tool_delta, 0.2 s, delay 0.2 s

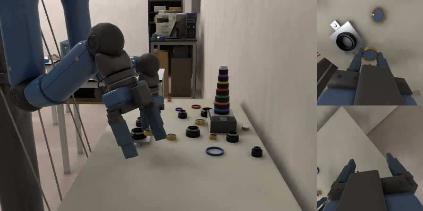R -31 273 620, 35 91 -23, -56 0 -83, 94. L -34 411 1051, 0 100 -1, 69 -1 -72, 45. Base. Camera 480, 0 30 95, 100 1 0

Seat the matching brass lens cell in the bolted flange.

R500500500 L510430498502500487490 B500500500
